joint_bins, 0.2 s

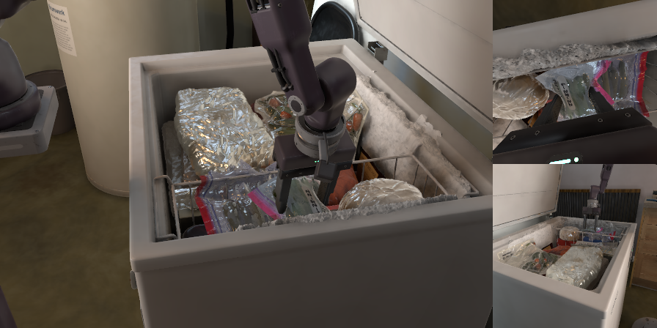R joints 13 65 -7 95 -136 -33 31, 547 -27 779, -2 29 -96, -100 -5 0, 62. Camera 335 -671 1292, 15 82 -55, 98 -19 -2

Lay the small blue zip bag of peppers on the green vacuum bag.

127 128 128 129 128 131 128 131
